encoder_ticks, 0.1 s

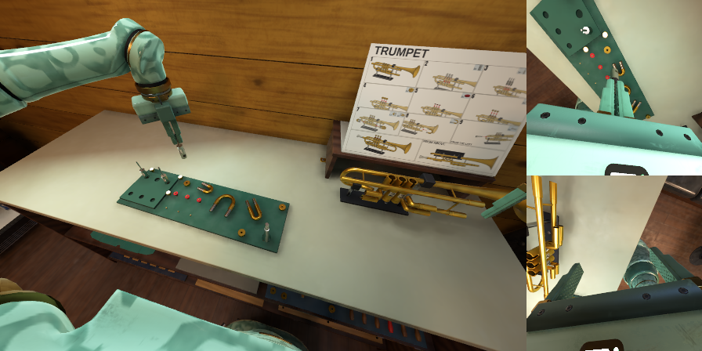R joints 90 79 -66 125 -130 133 -122, 360 -360 240, -1 0 -100, -87 -50 1, 110. L joints 112 62 -100 98 -120 113 -138, 483 359 217, 0 1 -100, 69 -72 -1, 3. Torso joints 330. Base. Head 15 48. Camera 145 20 525, 65 17 -74, 26 -97 0
3073,2946,1299,3471,571,3564,661,110,3322,2752,915,3164,680,3339,482,3,330,0,0,2048,2218,2595

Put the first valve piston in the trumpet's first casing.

3073,2946,1299,3470,571,3563,661,110,3314,2664,945,3180,693,3350,586,0,330,0,0,2048,2216,2595
